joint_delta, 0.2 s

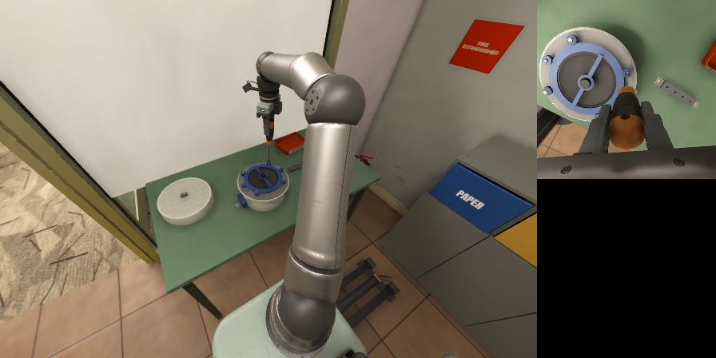R joints 44 34 35 74 -19 78 -47, 576 -227 296, 0 -1 -100, 60 -80 0, 31. Torso joints 512. Base. Camera 1 110 723, 59 -34 -73, -50 -86 0

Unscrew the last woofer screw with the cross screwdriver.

R542520573501456506228490
